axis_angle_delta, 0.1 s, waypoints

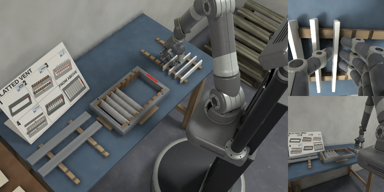R 423 -309 49, 10 -3 -99, 96 -25 10, 15, tips 0 -20 176, 30 18 178, 0 18 178, -30 18 178. Camera 76 880 1392, 22 -54 -81, -89 -46 6

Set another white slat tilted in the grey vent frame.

position: 0.0 0.0 0.0; rotation: -0.79 0.06 0.61 0.4; gripper: 0.6; thumb: 0.0 0.4 0.0; index: 0.0 -0.5 0.0; middle: 0.0 -0.4 0.0; ring: 0.0 -0.5 0.0
